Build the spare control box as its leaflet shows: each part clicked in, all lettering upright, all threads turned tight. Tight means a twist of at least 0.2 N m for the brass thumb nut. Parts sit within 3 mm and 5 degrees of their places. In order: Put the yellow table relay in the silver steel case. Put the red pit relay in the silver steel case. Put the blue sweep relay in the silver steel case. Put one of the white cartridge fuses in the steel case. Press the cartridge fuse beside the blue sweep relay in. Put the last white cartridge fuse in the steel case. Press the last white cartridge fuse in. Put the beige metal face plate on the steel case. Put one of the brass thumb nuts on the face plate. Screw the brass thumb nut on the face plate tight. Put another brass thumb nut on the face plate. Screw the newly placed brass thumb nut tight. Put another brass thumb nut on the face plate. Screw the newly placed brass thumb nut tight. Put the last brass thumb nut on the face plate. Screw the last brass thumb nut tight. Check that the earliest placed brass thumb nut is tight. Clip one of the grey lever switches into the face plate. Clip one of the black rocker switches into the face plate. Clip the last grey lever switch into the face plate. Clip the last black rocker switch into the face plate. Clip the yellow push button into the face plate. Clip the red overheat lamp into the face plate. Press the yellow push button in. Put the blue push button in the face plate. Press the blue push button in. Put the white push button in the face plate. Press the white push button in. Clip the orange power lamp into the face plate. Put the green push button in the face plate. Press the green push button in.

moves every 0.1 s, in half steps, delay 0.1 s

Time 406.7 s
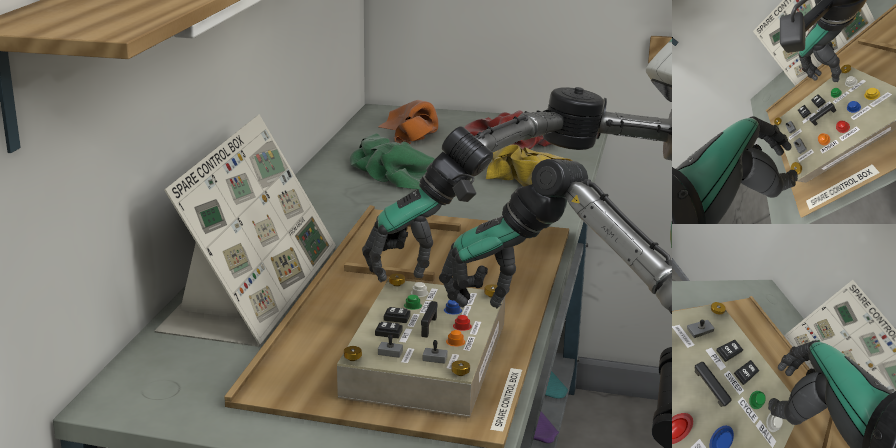C523 R522685658500600500400500496047t515516624i524578625m506578625r490540566l479539559e603645724 L547674605500600500595500469030t515476624i524431626m506431625r490460566l479461559e621663541

R524468613500492500500e529490606
R525476617500492500500e537500607
R525480617500492498500e544504599
R525482617500490498500e546506589
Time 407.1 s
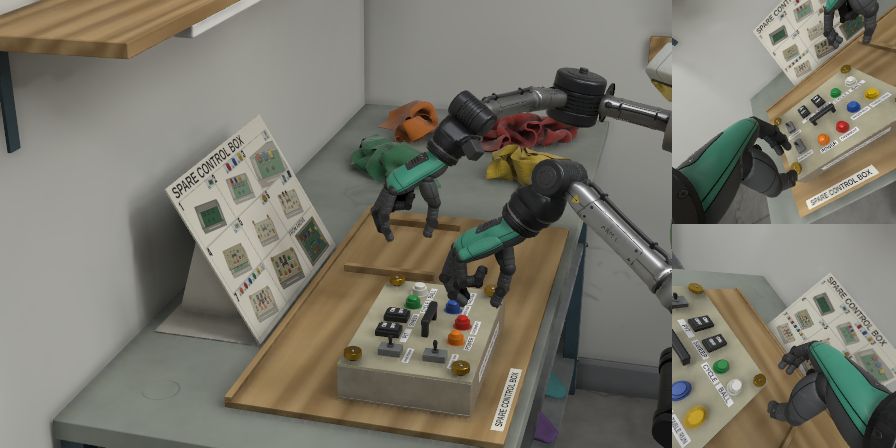C523 R528678681499600500400499490050t515515624i524579625m506579625r490540566l479539559e609642746 L547673605500600500595500469030t515476624i524431626m506431625r490460566l479461559e621663541

R523486616500490498500e551508582 L500500500
R521488604500492498500
R519492586500494498500
R514494558
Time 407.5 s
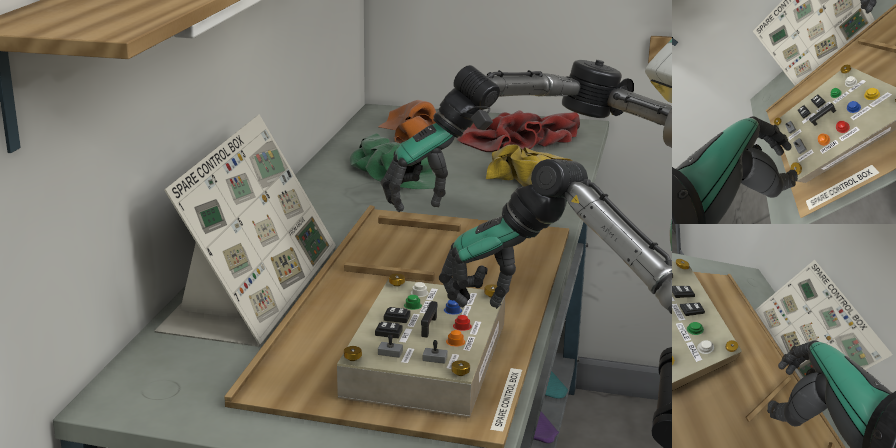C523 R533674705499600500401499484050t515515624i524579625m506579625r490540566l479539559e620644764 L547674605500600500595500469030t515476624i524431626m506431625r490460566l479461559e621663541

R507496533502498500500
R503498514
R501500504
R500500500500500498500
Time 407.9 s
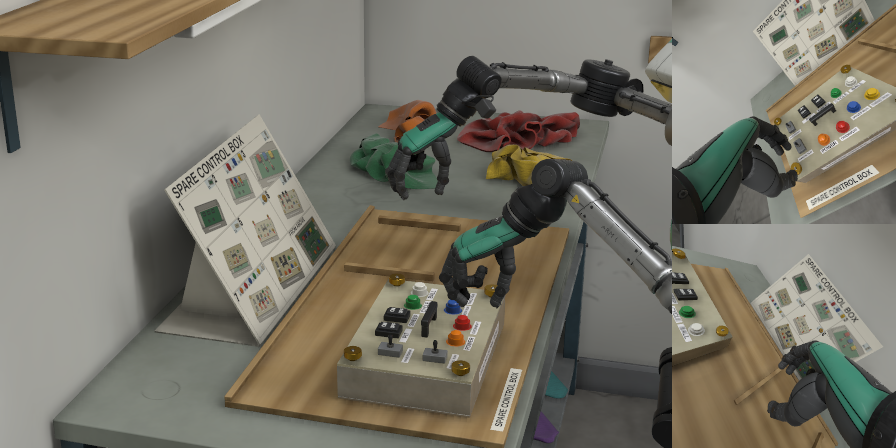C523 R535673714499600500402499482050t515515624i524579625m506579625r490540566l479539559e625645769 L547673605500600500595500469030t515476624i524431626m506431625r490460566l479461559e621663541

R500500500
hold
R502500502t500498500i500502500m500502500 L500498498t500503500i500497500m500498500
R514496511500504500500t500495500i500505500m500505500 L497488495t500508500i500492500m500492500
